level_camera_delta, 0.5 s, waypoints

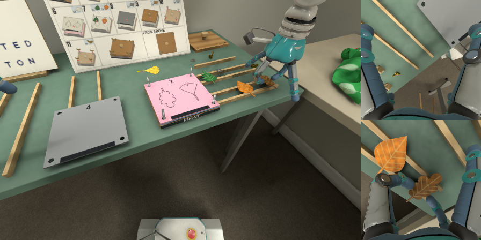R 255 253 361, 1 100 0, 93 -1 38, 32, tips 0 -23 111, 89 0 114, 0 22 112, -92 0 112. L -343 145 142, 0 100 0, 93 0 38, 126, tips 0 90 112, 90 0 112, 0 -90 112, -90 0 112. Base. Head 0 50. Camera 1075, 0 77 64, 100 0 0

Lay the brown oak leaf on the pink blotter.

R500420501500500500485t500502498i500500500m500496498r500500500 L500500500t500500500i500500500m500500501r500500501 B500500500
